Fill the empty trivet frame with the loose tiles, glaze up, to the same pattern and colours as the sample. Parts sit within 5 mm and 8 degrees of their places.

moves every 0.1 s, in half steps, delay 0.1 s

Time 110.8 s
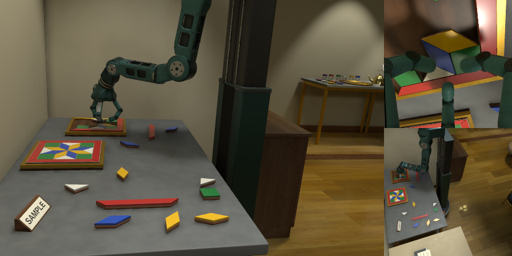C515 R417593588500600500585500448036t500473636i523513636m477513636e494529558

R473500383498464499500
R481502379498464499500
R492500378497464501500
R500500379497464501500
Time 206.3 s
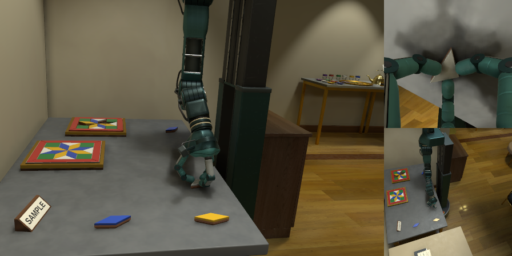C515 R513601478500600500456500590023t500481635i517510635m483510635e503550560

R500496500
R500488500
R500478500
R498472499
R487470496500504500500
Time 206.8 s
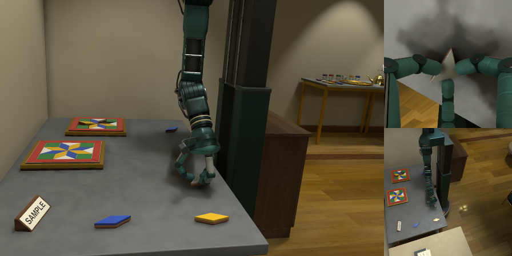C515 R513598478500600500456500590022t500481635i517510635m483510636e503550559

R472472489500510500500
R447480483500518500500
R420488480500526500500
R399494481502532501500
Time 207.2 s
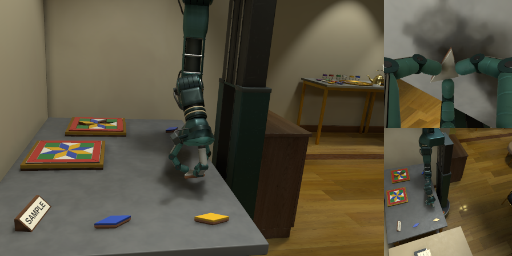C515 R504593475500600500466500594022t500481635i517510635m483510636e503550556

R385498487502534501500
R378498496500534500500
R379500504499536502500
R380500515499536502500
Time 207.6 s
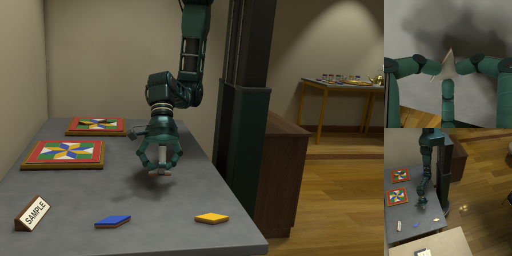C515 R478592473501600500491500600022t500481635i517510635m483510636e500549550

R381500526501534503500
R388500543501534503500
R396500558499534502500t500504498i493496495m508496494
R403500570499534502500
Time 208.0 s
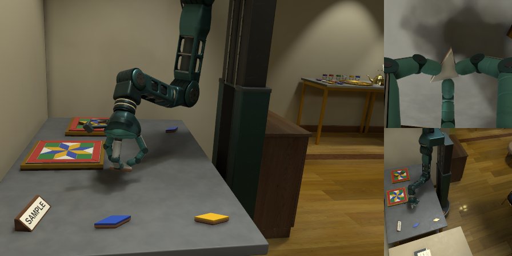C515 R453592481501600500518500598022t500481635i517510635m483510636e496549548

R409500579501536503500
R415500587502536501500
R423500593502534501500i494497496m506497496
R430502598501534503500
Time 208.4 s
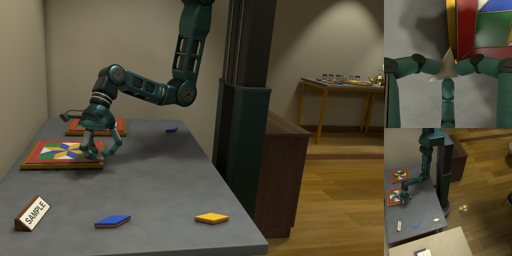C515 R433592499501600499544500590022t500480637i517510634m484509634e494549550

R436502604501536503500
R445500609502536501500
R452500613502536501500
R461500613502534501500t500506496i495496497
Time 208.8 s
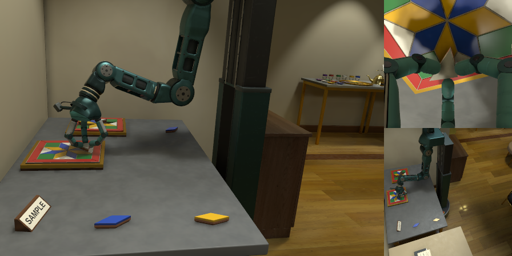C515 R420592522501600499566500575022t500480637i517510634m484509634e493549553

R470500616502534501500
R478500619502536501500
R488500620502536501500
R498500621502534501500
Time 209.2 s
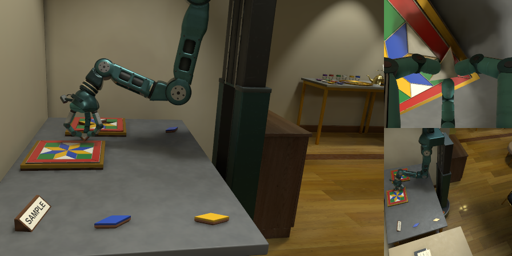C515 R413592551500600499586500551022t500480637i517510635m484509634e492549557

R503500620502534501500
R490500614502532501500
R469500608502528501500
R446502600503522499500t500507495i495496497m505496497
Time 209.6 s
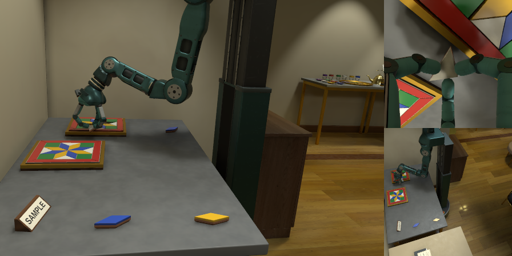C515 R412592574500600499595500532022t500480637i517510635m484509634e488548561

R431504594503516499500
R430506583502512501500
R441506570502510501500i495496497m505496497
R459504550i495496497m505496497
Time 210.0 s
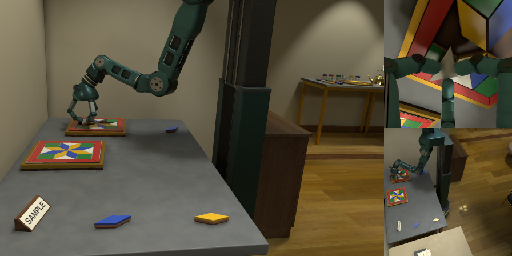C515 R396594595501600499598499519022t500480636i517510635m484509635e472543571

R476502530501502503500i495496497m504496497
R488502511501502503500i495496497m504496497
Ri495495497m504496498
Ri496495497m504496498
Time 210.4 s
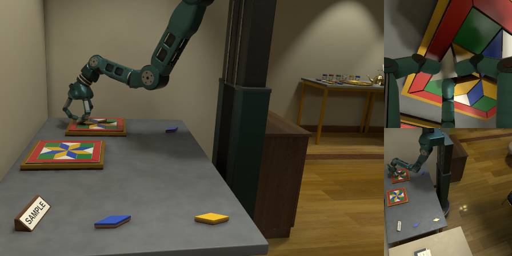C515 R393594600500600500598500517022t500480636i517510635m484509635e469541573

Ri496495497m504496498
Ri496495497m504496497
R503502499i496495497m504496497
R503504499i496495497m504496497
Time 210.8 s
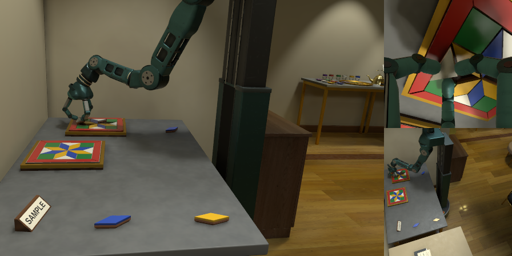C515 R393595599500600500598500517022t500480636i517510635m484509635e469541573

R503508499i496495497m504496497
R502510501i496495497m504496497
R500512500500498500500i496495497m504496497
R499512502i496495497m504496497
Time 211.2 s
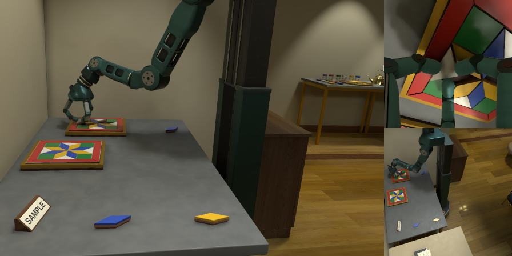C515 R393596599500600500598500518022t500480636i517510635m484509635e470541573

R499508502500498500500i496495497m504495497
R500506500500498500500i496495496m504495497
Ri496495496m504495497
Ri496495496m504495497
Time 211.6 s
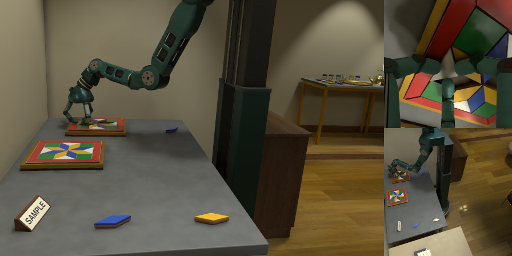C515 R393598600500600500598500519022t500480636i517510635m484509635e469541573

R500500500i496495496m504495497
Rt500507494i496495497m504495497
Rt500506496i497496498m503497498
Rt500502499i499499499m501499499
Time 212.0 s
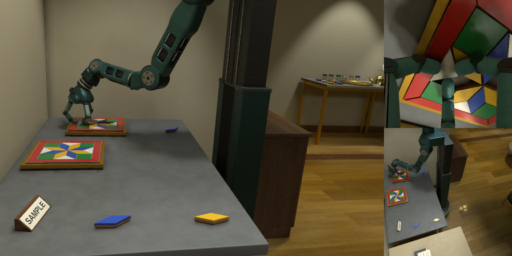C515 R393598600500600500598500519022t500480636i517510635m484509635e469541573

Rt500499500i501500500m499500500
Rt500498500i501501500m499501500
Rt500497500i502501500m498501500
Rt500496500i503502500m496502500
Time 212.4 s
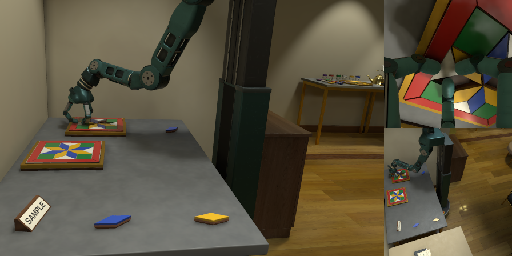C515 R393598600500600500598500519024t500479636i517510635m483510635e469541573

Ri503502501m496502501
hold
hold
hold
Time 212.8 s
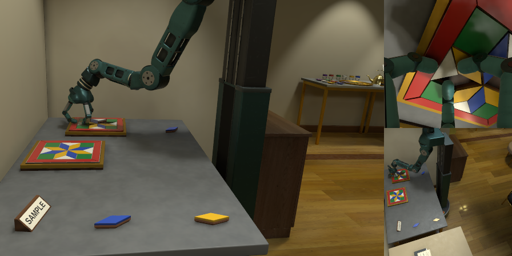C515 R393598600500600500598500519031t500475636i520512636m479512636e469541573

R500484500t500495500i505503500m495503500
R501470498t500492501i508504501m493504501
R506474487500498500500
R515486473500494500500m496502500
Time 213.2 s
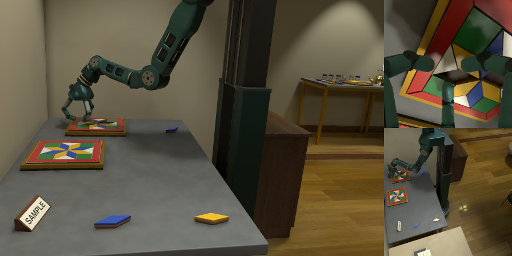C515 R394594599500600500598500520045t500468637i527515637m474515637e470541573

R529494448500488500500
R540496424500482500500
R550498405501478498500
R556500394501474498500
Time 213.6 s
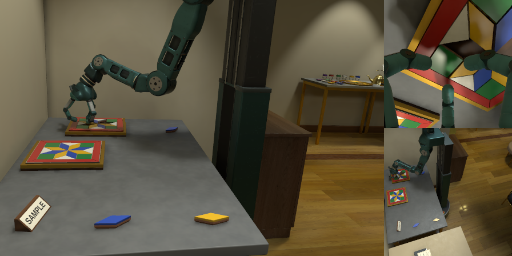C515 R402593583500600501595500532048t500467637i528516637m472516637e480546565

R559500391498470499500
R557500390498466499500
R542502385498460499500
R527502381498456499500
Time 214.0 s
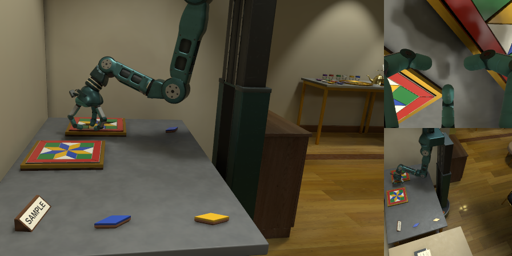C515 R414593558500600501583500556048t500467637i528516637m472516637e492549558

R521500379498454499500
R521500377498452499500
R530500377498450499500
R539500380498450499500
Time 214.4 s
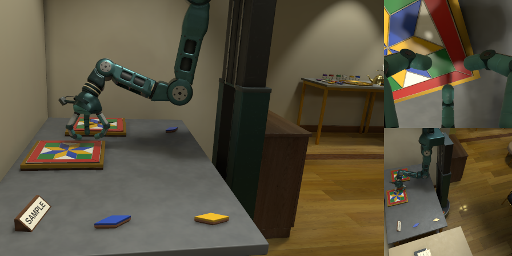C515 R419593531500600501558500582048t500467637i528516637m472516637e494549555

R548500385498450499500
R555500389498450499500
R567500393499450497500
R573500399499450497500
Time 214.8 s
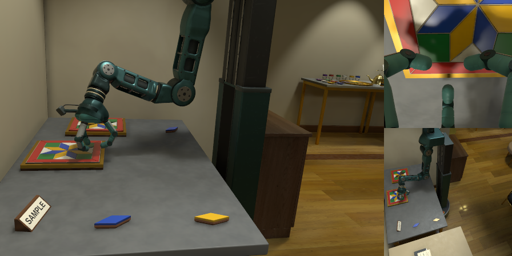C515 R432593507500600501523499597048t500467637i528516637m472516637e494549552

R581500406498450499500
R588500412498450499500
R596500421498450499500
R602500429499450497500
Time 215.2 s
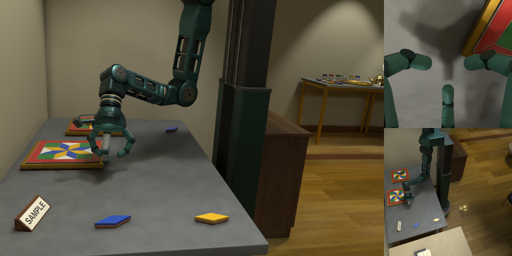C515 R452593488499600501484499599048t500467637i528516637m472516637e496549549

R607500437499450497500
R611500444499448497500
R617500454499448497500
R619500459499448497500
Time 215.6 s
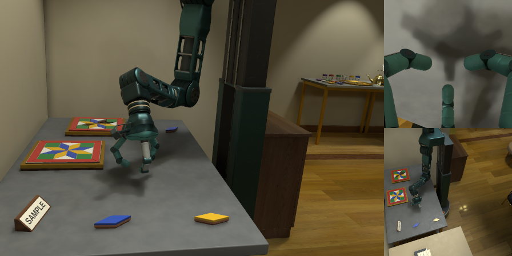C515 R476593476499600501448499585048t500467637i528516637m472516637e498549547

R608500443499452497500
R593500422499454497500
R583500406499458497500
R578500398499464497500
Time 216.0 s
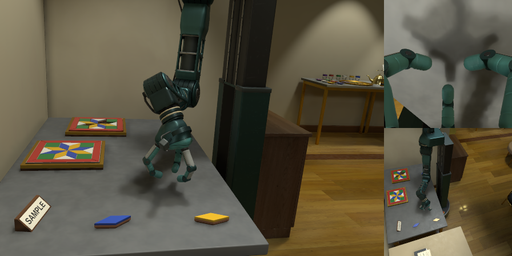C515 R498593461499600500422499562048t500467637i528516637m472516637e499547535

R576506396499468497500
R574510397498472499500
R564516407498478499500
R553520418499482497500
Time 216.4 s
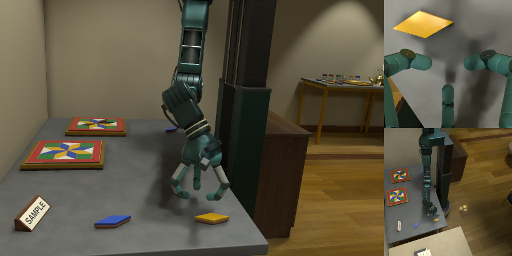C515 R516596437499600501409499542048t500467637i528516637m472516637e502538513

R535518440499488497500
R519514464498494499500
R507508483
hold
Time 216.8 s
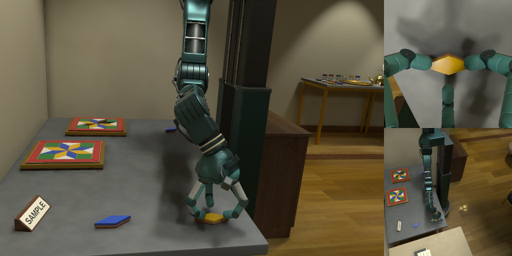C515 R520599430500600500407500538048t500467637i528516637m472516637e504531502

R498498499
hold
hold
R499504497
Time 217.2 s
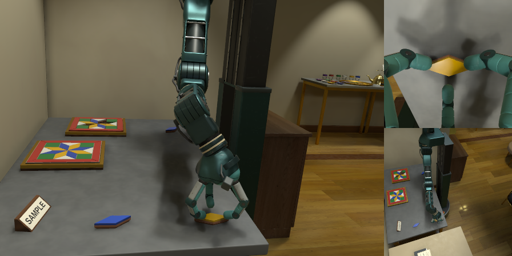C515 R520599430500600500408500538048t500467637i528516637m472516637e503531502

R499510497
R500512500
R500514500
hold
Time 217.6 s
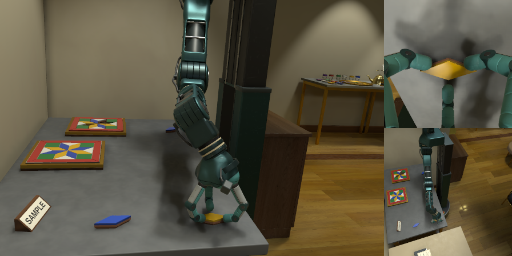C515 R520601430500600500408500538048t500467637i528516637m472516637e503530502

hold
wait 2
Rt500506500i495497500m505497500
Rt500511500i491495500m510494500
Rt500501499i498499499m503499499
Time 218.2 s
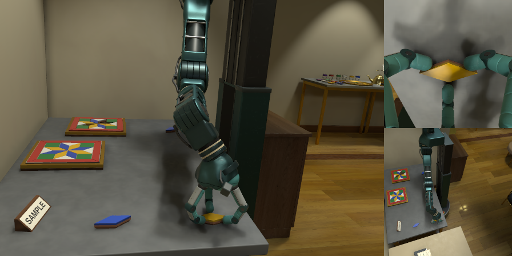C515 R520601430500600500408500538043t500471637i526515637m474515637e503530501

Rt500501500i498499500m501499500
Rt500501499i497498499m502499499
Rt500506498i493496497m507496497
Rt500507496i491495495m509495495
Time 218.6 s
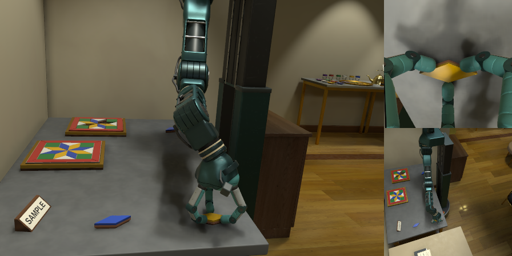C515 R520601430500600500408500538035t500474637i522513637m478513636e503530501

Ri491495495m510494495
Rt500506497
hold
hold
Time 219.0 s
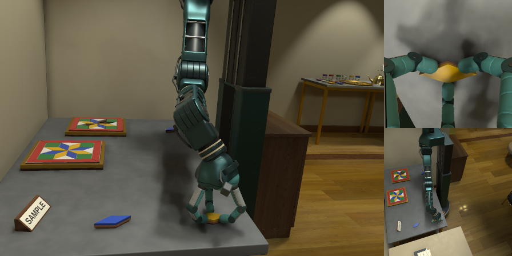C515 R520601430500600500408500538033t500476636i521512636m477513637e503530501

hold
R500496500
R500488500
R500478500
R499472504
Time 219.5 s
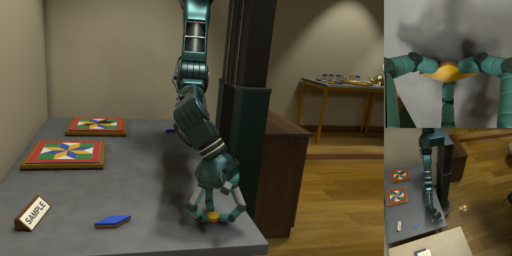C515 R520599430500600500408500538033t500476636i521512636m477513637e503531502

R492470512
R486472525500498500500
R472478544498496499500
R458484562496492501500
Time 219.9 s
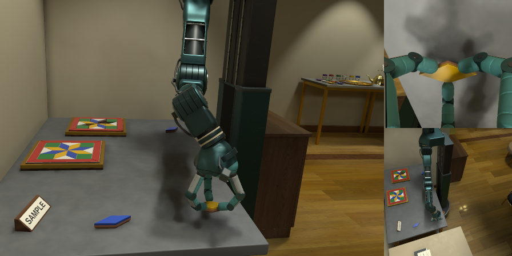C515 R517593434500600499407500537033t500476636i521512636m477513637e502535509

R447490576493490502500
R440494580489488503500
R433494575486486506500i492497495
R430492570482486509500i492497495
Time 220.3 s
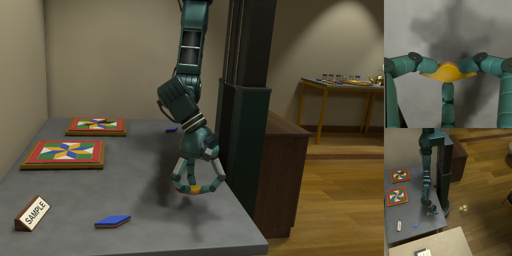C515 R505591450499600491404501529033t500476636i521512636m477513637e498544527

R423490560477484514500i492497495m511494493
R413488551473482519500i492497495
R402488551478482525500t500504498i492497496m511494493
R389488554482482530500i492498496
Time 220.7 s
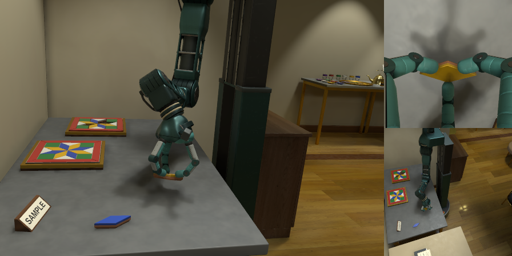C515 R484588464488595471402492516032t500477636i520512636m477513637e498548543

R366488548484480537500i492498496
R346490544488480545500i492498496
R342492558498482546500i492498497
R348492579507484544500i492498497
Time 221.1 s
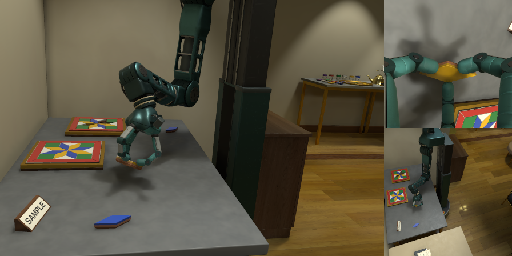C515 R456586474469586459405468504032t500477636i520512636m477513637e496549548

R359494599516486543500i492498496
R366496615522488543500i492499496
R376496629527490540500i492499496
R388496639531490535500i492499496m512494492
